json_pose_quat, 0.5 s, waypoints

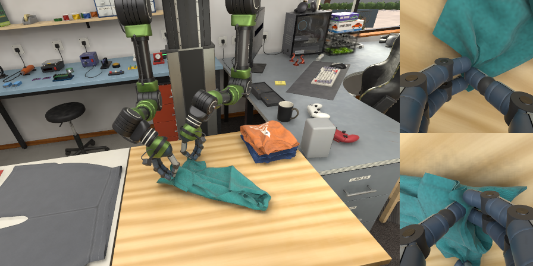R 513 -169 69, 10 21 -97, -42 -88 -23, 0, tips 0 -7 147, 12 5 147, -12 7 148. L 383 -77 32, 1 -3 -100, 41 -91 3, 0, tips 0 6 145, 12 -4 147, -12 -4 147. Base. Camera 1134 -121 632, -83 9 -55, 15 99 -7
{"right": {"position": [0.513, -0.169, 0.069], "rotation": [0.112, -0.969, 0.219, -0.026], "gripper": 0.000, "thumb": [0.000, -0.007, 0.147], "index": [0.012, 0.005, 0.147], "middle": [-0.012, 0.007, 0.148]}, "left": {"position": [0.383, -0.077, 0.032], "rotation": [0.015, 0.978, 0.209, 0.004], "gripper": 0.000, "thumb": [0.000, 0.006, 0.145], "index": [0.012, -0.004, 0.147], "middle": [-0.012, -0.004, 0.147]}, "base": [0.000, 0.000, 0.000]}

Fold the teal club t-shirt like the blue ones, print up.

{"right": {"position": [0.517, -0.175, 0.088], "rotation": [0.116, -0.965, 0.232, -0.027], "thumb": [0.000, 0.012, 0.137], "index": [0.012, -0.007, 0.141], "middle": [-0.012, -0.010, 0.140]}, "left": {"position": [0.379, -0.073, 0.040], "rotation": [0.023, 0.978, 0.206, 0.006], "thumb": [0.000, -0.009, 0.137], "index": [0.012, 0.008, 0.141], "middle": [-0.012, 0.009, 0.141]}}
